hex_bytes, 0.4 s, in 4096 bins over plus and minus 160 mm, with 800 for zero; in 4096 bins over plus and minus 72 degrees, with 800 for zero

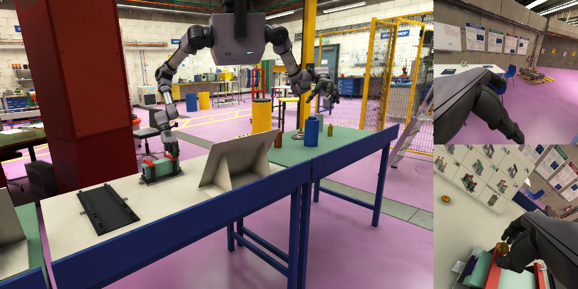R -256 442 1342, -1 100 -1, 51 0 -86, 33, tips 15 22 124, 23 71 125, 5 71 126, -11 40 66, -27 38 59. L 436 142 1128, -58 66 -48, -44 24 87, 96, tips 15 12 123, 26 -105 124, 5 -106 125, -16 -106 122, -40 -102 103. Base. Camera 569, -1 28 96, 100 4 0

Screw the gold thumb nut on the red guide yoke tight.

8078087F87FB7FD52BB3B80182C8037FF7DA8008007C17F3800800800800800800800800800800800800000800800800800800800800800800800800800800800800800800800
